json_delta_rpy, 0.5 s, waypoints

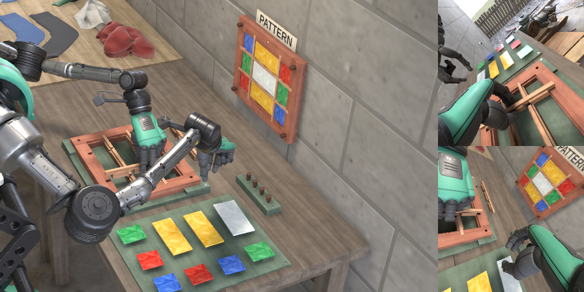R 537 -238 117, 0 1 -100, 76 65 1, 26, tips 15 26 124, 24 67 125, 7 67 125, -10 41 66, -21 39 59. L 437 -69 52, -1 1 -100, 0 100 1, 11, tips 15 -34 124, 24 -59 125, 6 -60 125, -10 -43 56, -22 -41 51. Base. Camera -173 -1449 1159, 43 71 -57, 88 -48 7

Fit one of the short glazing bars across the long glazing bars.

{"right": {"position": {"x": -0.2, "y": 0.5, "z": 0.3}, "thumb": {"thumb_x": 0.1, "thumb_y": -0.2, "thumb_z": 0.0}, "index": {"index_x": 0.1, "index_y": -0.8, "index_z": 0.0}, "middle": {"middle_x": 0.0, "middle_y": -0.6, "middle_z": 0.0}, "ring": {"ring_x": -0.1, "ring_y": -0.2, "ring_z": 0.2}, "little": {"little_x": 0.4, "little_y": 0.4, "little_z": -0.1}}, "left": {"position": {"x": 0.7, "y": -0.1, "z": -4.3}, "rotation": {"roll": -1.4, "pitch": -0.2, "yaw": 1.5}, "grip": 0.00, "thumb": {"thumb_x": 2.3, "thumb_y": -19.1, "thumb_z": -6.7}, "index": {"index_x": -1.8, "index_y": 9.7, "index_z": -3.6}, "middle": {"middle_x": -0.6, "middle_y": 8.4, "middle_z": -3.8}, "ring": {"ring_x": -0.3, "ring_y": 0.6, "ring_z": 0.1}, "little": {"little_x": 0.5, "little_y": 0.4, "little_z": 0.8}}, "base": {"forward": 0.0, "left": 0.1, "turn_left": 0.0}}
